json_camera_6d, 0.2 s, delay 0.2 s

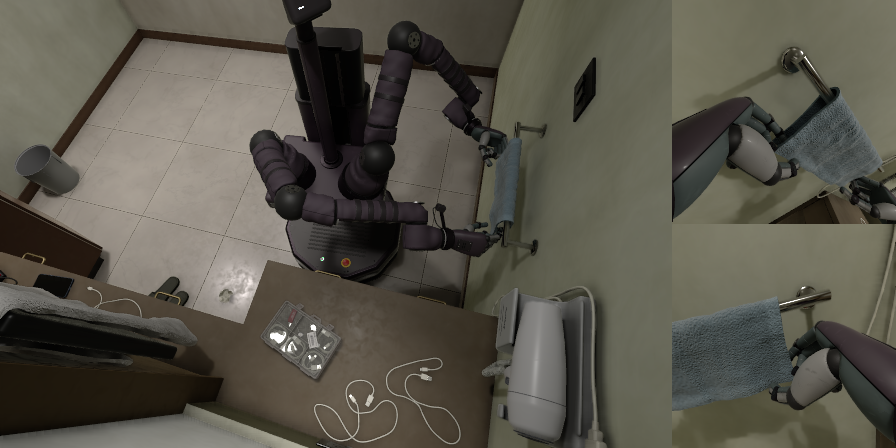R 467 11 1084, 74 -27 62, 67 41 -62, 8, tips 15 24 140, 15 60 141, 6 35 79, -9 32 70, -22 32 62. L 524 -202 1177, -5 94 -35, -99 1 17, 9, tips 15 -24 140, 15 -61 141, 7 -35 80, -9 -32 70, -22 -32 62. Camera 1176, -11 -42 -90
{"right": {"position": [0.467, 0.011, 1.084], "rotation": [0.085, -0.870, -0.486, 0.670, 0.411, -0.618], "gripper": 0.008, "thumb": [0.015, 0.024, 0.140], "index": [0.015, 0.060, 0.141], "middle": [0.006, 0.035, 0.079], "ring": [-0.009, 0.032, 0.070], "little": [-0.022, 0.032, 0.062]}, "left": {"position": [0.524, -0.202, 1.177], "rotation": [-0.160, -0.353, -0.922, -0.986, 0.014, 0.165], "gripper": 0.009, "thumb": [0.015, -0.024, 0.140], "index": [0.015, -0.061, 0.141], "middle": [0.007, -0.035, 0.080], "ring": [-0.009, -0.032, 0.070], "little": [-0.022, -0.032, 0.062]}}

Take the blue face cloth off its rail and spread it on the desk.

{"right": {"position": [0.467, 0.011, 1.084], "rotation": [0.085, -0.870, -0.486, 0.671, 0.411, -0.617], "gripper": 0.001, "thumb": [0.015, 0.030, 0.139], "index": [0.015, 0.050, 0.141], "middle": [0.006, 0.035, 0.080], "ring": [-0.009, 0.032, 0.071], "little": [-0.022, 0.032, 0.062]}, "left": {"position": [0.524, -0.202, 1.177], "rotation": [-0.160, -0.354, -0.922, -0.986, 0.014, 0.165], "gripper": 0.000, "thumb": [0.015, -0.032, 0.140], "index": [0.015, -0.053, 0.141], "middle": [0.007, -0.035, 0.080], "ring": [-0.009, -0.032, 0.070], "little": [-0.023, -0.032, 0.063]}}
